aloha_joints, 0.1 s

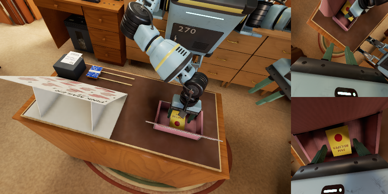R joints 124 6 -114 78 95 -67 71, 556 1 63, 10 0 -99, 0 -100 0, 82. L joints 137 47 -95 97 113 -85 -12, 525 206 274, 1 -26 -97, -89 -45 11, 35. Torso joints 385. Base. Camera 894 -115 625, -58 -9 -81, -25 97 7
[2.389, 0.820, -1.657, 1.689, 1.967, -1.482, -0.211, 0.32, 2.164, 0.098, -1.983, 1.353, 1.654, -1.167, 1.239, 0.75, 0.385, 0.000, 0.000, 0.000]

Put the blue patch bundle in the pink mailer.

[2.386, 0.819, -1.659, 1.689, 1.965, -1.480, -0.210, 0.32, 2.225, 0.163, -1.956, 1.441, 1.676, -1.207, 1.248, 0.75, 0.386, 0.000, 0.000, 0.000]
